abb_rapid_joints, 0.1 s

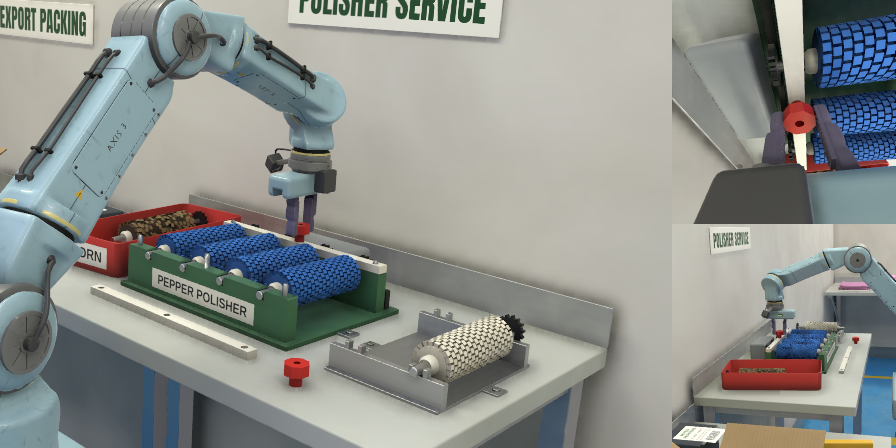R joints -13 36 -10 77 -16 80 66, 638 73 99, 1 0 -100, -100 -8 -1, 30. Torso joints 428. Camera -361 -811 404, 75 62 -22, 65 -76 7
MoveAbsJ [-13.0,35.8,-9.8,77.0,-16.2,79.5,65.5], vmax, fine, tool0;
g_MoveTo 30.1;
Set_torso [427.9];

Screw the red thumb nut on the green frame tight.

MoveAbsJ [-15.0,35.9,-14.0,77.3,-13.4,79.5,78.8], vmax, fine, tool0;
g_MoveTo 1.4;
